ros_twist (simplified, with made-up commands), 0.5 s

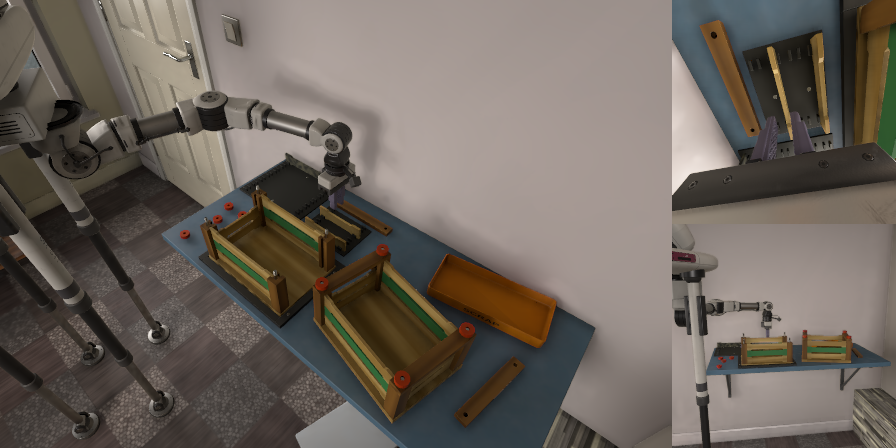R 882 -153 93, 0 0 -100, -87 -49 0, 20. Base. Camera 581 -984 873, 24 67 -70, 94 -33 1

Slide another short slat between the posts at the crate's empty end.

twist: {linear: {x: -0.002, y: 0.000, z: -0.035}, angular: {x: 0.00, y: 0.00, z: 0.00}}
gripper: {position: 0.020}
cmd_vel: {linear: {x: 0.000, y: 0.000}, angular: {z: 0.000}}
